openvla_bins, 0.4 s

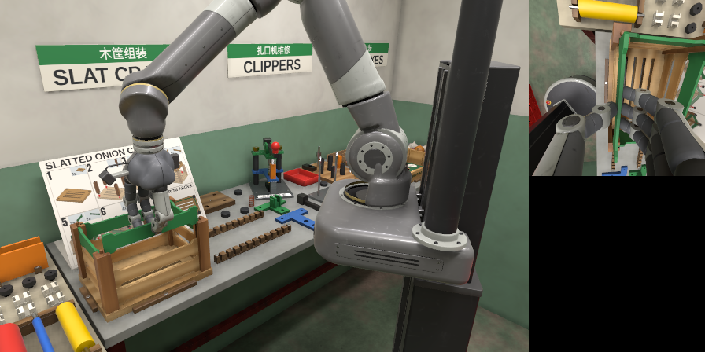R -244 105 821, -6 91 41, -66 -34 67, 1, tips 0 -10 174, 30 15 178, 0 15 177, -30 14 178. Base. Camera 570, 0 -94 -34

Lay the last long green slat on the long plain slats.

128 131 129 128 128 128 0 128 128 128 128 128 128 128 128 128 128 128 128 128 128 128
